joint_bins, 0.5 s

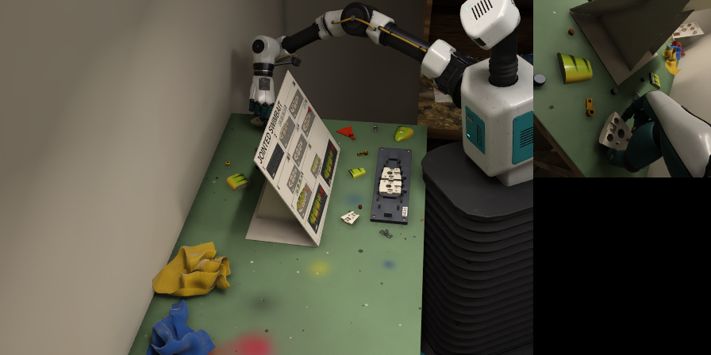R joints -46 119 55 6 70 45, 511 -526 28, 19 -5 -98, 24 97 0, 29, tips 15 15 124, 15 75 125, 7 44 68, -10 39 60, -21 39 54. Torso joints 204. Base. Camera 1024 1179 1226, -22 -75 -63, -94 33 -5

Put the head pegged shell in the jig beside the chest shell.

143 127 127 116 136 140 38 128 128 128 128 128 128 128 128 125 128 129 127 128 129 127 128 128 128 128
